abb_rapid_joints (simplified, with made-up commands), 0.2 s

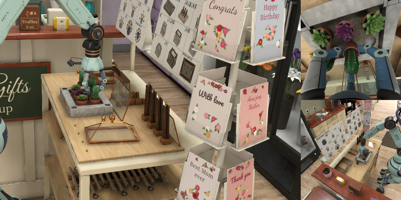R joints -14 20 111 -4 41 -29, 426 107 933, 1 -1 -100, 70 72 0, 38, tips 0 -26 146, 24 14 146, -23 13 145. Torso joints 266. Base. Camera 3 -1603 1617, 35 86 -38, 93 -35 7
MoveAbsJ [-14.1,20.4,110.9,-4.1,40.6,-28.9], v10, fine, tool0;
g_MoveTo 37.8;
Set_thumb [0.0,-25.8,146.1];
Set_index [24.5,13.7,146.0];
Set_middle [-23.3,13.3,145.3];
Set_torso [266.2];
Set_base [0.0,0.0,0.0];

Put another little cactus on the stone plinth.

MoveAbsJ [-14.2,21.7,111.4,-4.3,38.7,-28.5], v80, fine, tool0;
g_MoveTo 23.1;
Set_thumb [0.0,-12.8,141.1];
Set_index [9.0,4.6,139.6];
Set_middle [-9.7,4.3,139.2];
Set_base [-0.2,0.2,0.0];
